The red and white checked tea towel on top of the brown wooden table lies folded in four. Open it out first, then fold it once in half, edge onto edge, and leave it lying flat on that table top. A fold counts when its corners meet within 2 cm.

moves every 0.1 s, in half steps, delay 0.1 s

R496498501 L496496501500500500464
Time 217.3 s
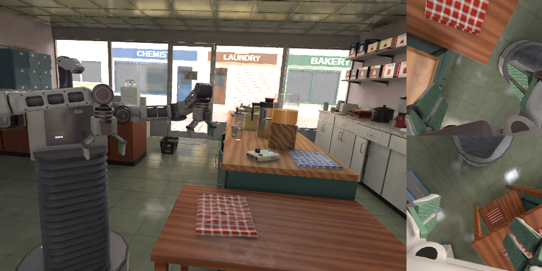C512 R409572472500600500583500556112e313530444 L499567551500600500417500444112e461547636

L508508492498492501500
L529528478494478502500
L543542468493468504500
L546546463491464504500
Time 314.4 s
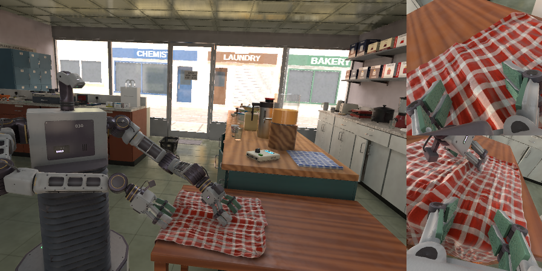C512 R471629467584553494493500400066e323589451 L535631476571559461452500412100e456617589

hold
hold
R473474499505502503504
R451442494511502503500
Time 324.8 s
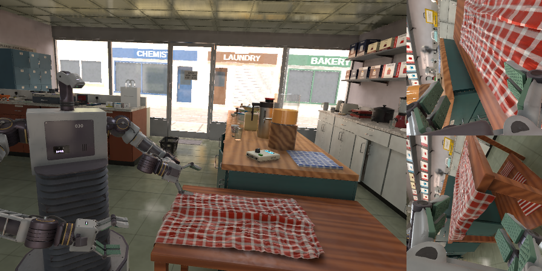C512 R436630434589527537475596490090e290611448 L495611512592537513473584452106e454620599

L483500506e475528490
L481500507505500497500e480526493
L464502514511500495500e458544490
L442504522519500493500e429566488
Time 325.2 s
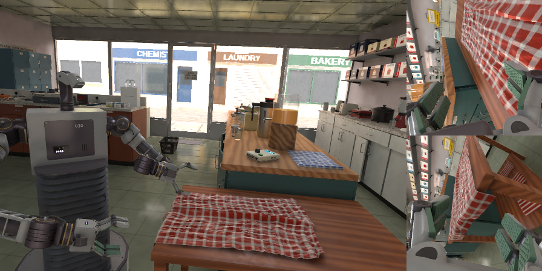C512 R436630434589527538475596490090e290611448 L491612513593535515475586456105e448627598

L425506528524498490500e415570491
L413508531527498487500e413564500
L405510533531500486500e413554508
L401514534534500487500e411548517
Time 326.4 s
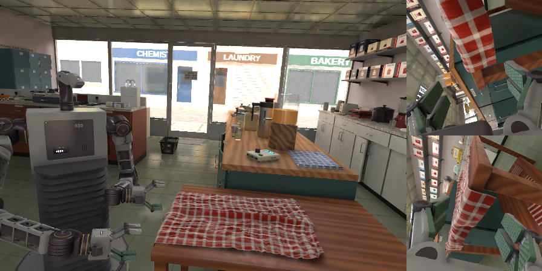C512 R448641441593514533487599495090e299621457 L456641528596508526492600499106e390653611

L501508502e491500498
Le499500498
hold
hold
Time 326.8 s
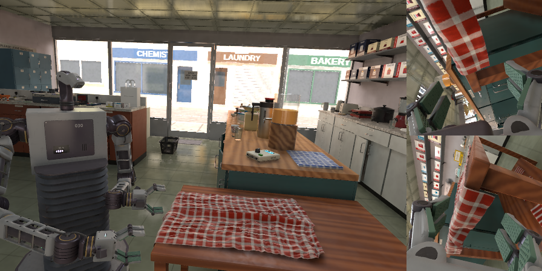C512 R449643442594513532488599496090e302624460 L457644528596508526492600499106e386653612

R502496501 L502498501
R519496508 L523496500498500501500
R538496517499498498500 L546494500496502501500
R549494522 L558492499
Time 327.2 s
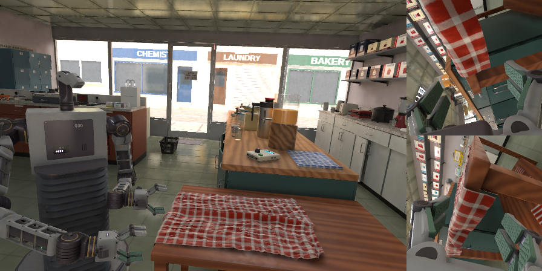C512 R452643443594512532488599496090e303624461 L460643528596508526492600499106e387653611

R551494520 L560494501
R555494519 L562494500
R559494520 L562494500
R545490515 L548490502
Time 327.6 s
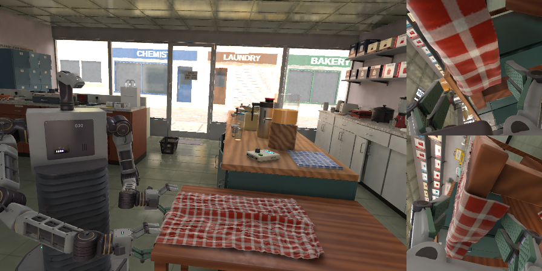C512 R464643447594512533489599496090e315621465 L474643528596509525491600498106e392653610

R527488509 L529488501
R504484501 L504482501
R490480501 L488478501
R476482496 L476480502
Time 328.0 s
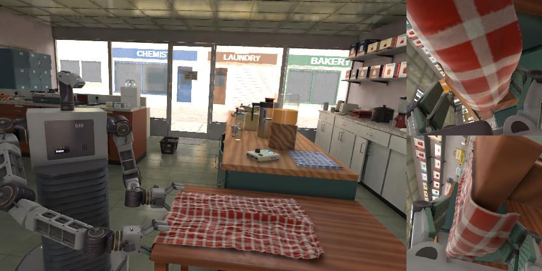C512 R469641449594512532489599496090e323618467 L479641528596509525491600498106e395652608

R468482498 L468482504
R464480497 L464480505
R465476499500500500500 L464474505
R468474498 L466470505
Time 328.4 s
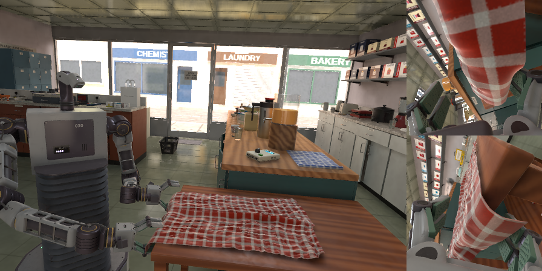C512 R463637448594512532488599496090e315619463 L473637529596509525491600498106e393653610

R473474499 L469468506
R484482500 L480478503
R494490500
R498496501
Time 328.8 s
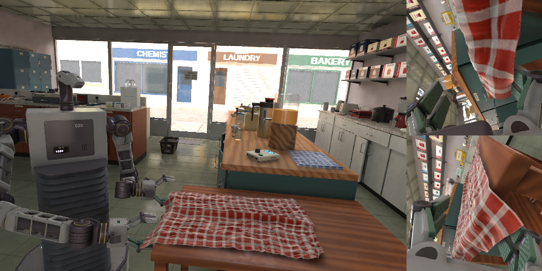C512 R459633448594512532488599496090e308619459 L468632530596509525491600498105e391653610

hold
hold
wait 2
R498496499
hold
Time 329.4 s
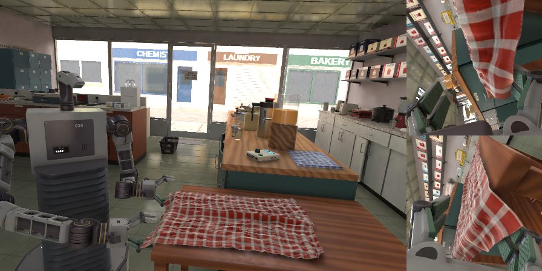C512 R459633448594512532488599496090e308619459 L468632530596509525491600498105e391653610

hold
hold
hold
hold
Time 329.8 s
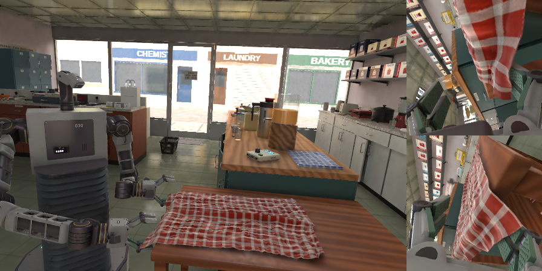C512 R459633447594512532488599496090e308619459 L468632530596509525491600498105e391653610

hold
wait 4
R483496505500500500460 L482484503499498498500
R469496506500500500460 L466470505e498502494
R466496503500500500460 L464462505
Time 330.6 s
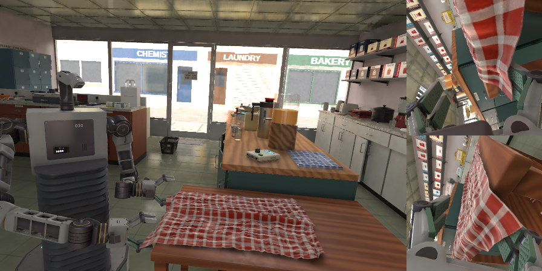C512 R458633448594512532488599496089e307619459 L467631530596509525492600498105e391653610

R474496503500500500460 L474462503
R486500504500500500460 L488464501
R493502504500500500461 L498468501
R496500501 L508474500
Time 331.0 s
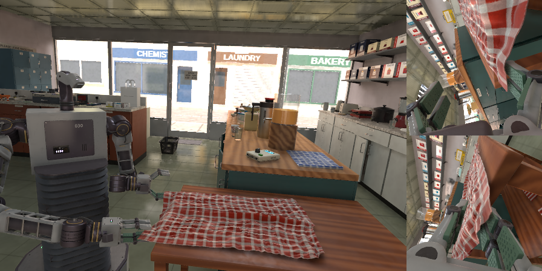C512 R452633448594513532488599496026e301621457 L461624530596509525492600498106e390653609

R496500501 L515482500
R498500501 L515486500
L510490499
hold
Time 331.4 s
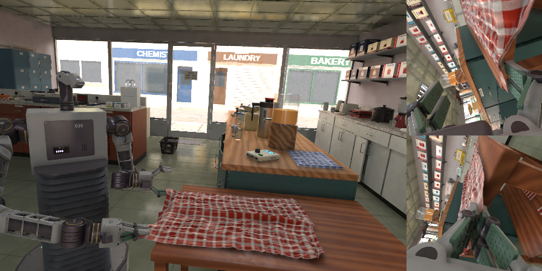C512 R452634448594513532488599496002e301621457 L464620530596508526492600498105e392653607

L500496500
hold
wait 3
L499498502
hold
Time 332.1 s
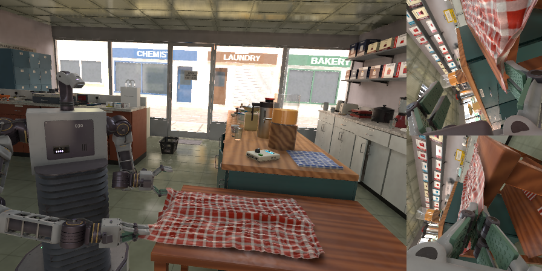C512 R452634448594513532488599496002e301621457 L465620530596508526492600498106e392653606

L499498502
hold
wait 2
L488510501
L480526501501502502500
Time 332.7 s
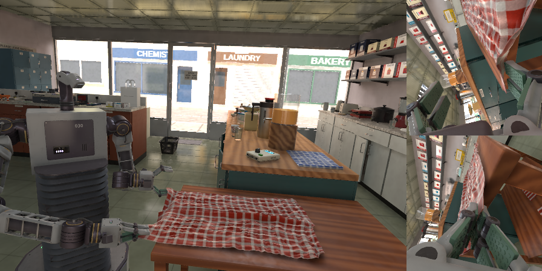C512 R452634448594513532488599496002e301621457 L465620530596508526492600497105e392653606

L482544501501506502500
L492558500500510500500
L505568497500512500500
L515566496500512500500
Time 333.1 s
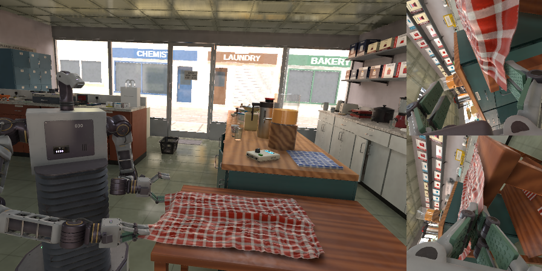C512 R452634448594513532488599496002e301621457 L462631530597509521491600498106e389653612

L525558493500512500500e520490530
L535546493500512500500e526490522
L552524495500508500500
L561504494
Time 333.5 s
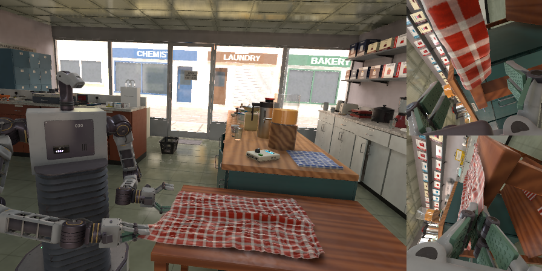C512 R452634448594513532488599496002e301621458 L469643528599508513492600499106e393650619

L555492496
L545488497
L522482498
L504476501
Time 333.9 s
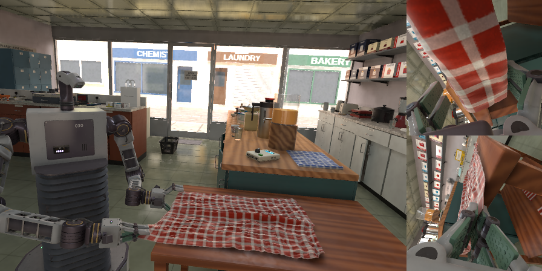C512 R452634448594513532488599496002e301621458 L480642527599509512491600499105e398650617

L488476503
L478480504
L472478503
L468476504
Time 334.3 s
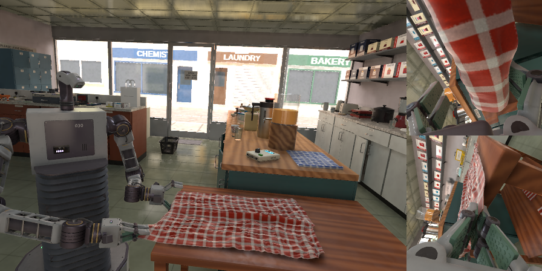C512 R452634448594513532488599496002e301621458 L478638528599509512491600499106e397650617

L468476504
L470476504
L478476504
L484478502
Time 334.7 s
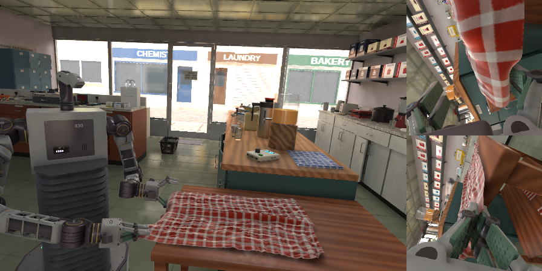C512 R452634448594513532488599496002e301621458 L471634529599509512491600499105e395650618

L492486502
L496492501
hold
hold
L485524500502498485489
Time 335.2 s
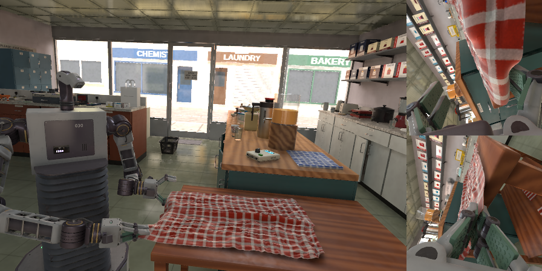C512 R452634448594513532488599496002e301621458 L470631529599509512491600499105e395651618

L473550499505496470500
L467560498507496463500e513498509
L470554497507496463500
L481538497507496463500
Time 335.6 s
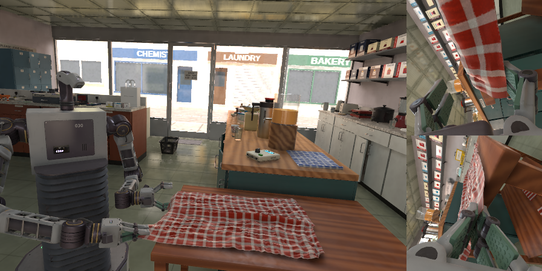C512 R452634448594513532488599496002e301621458 L466640528599491514509600502095e395650620

L490522494507496463500
L495516495505496464500
L499514496505494464500
L516508498507494463500
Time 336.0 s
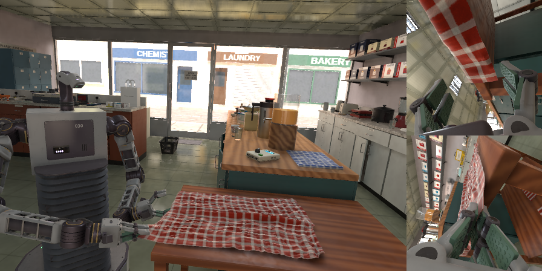C512 R452634448594513532488599496002e301621457 L463647527592464516535593507095e399650616

L533498500507496465500
L540478502506496474500
L535462505502496483500
L519468503500498492500
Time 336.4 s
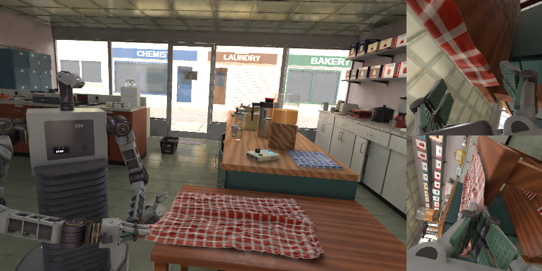C512 R452634448594513532488599496002e301621457 L469647527579441517557581513095e406650612

L504484501
hold
hold
hold
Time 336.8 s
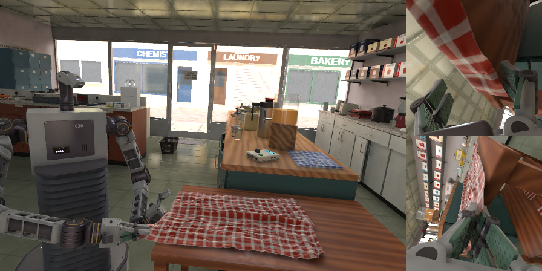C512 R452634448594513532488599496002e301621457 L472643528577439518560579514095e409649612

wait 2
L497480503
L491466506
L479468508
L465480509
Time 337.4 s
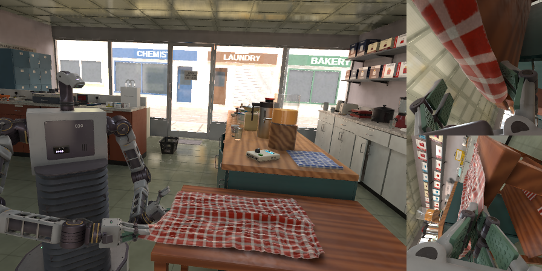C512 R452634448594513532488599496002e301621457 L471639528577439518560579513095e409649613

L459490509
L458492507e473504509
L464490505e467506507
L474484505e470504506
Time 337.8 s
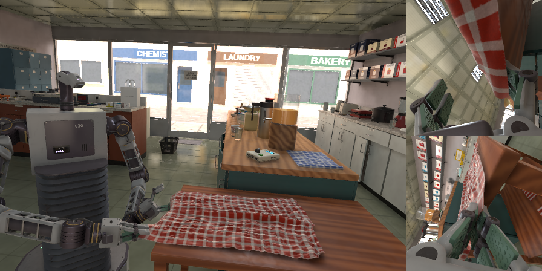C512 R452634448594513532488599496002e301621457 L463637530577439517559579514095e405649616

L486488504e484502502
Le496502499
hold
hold
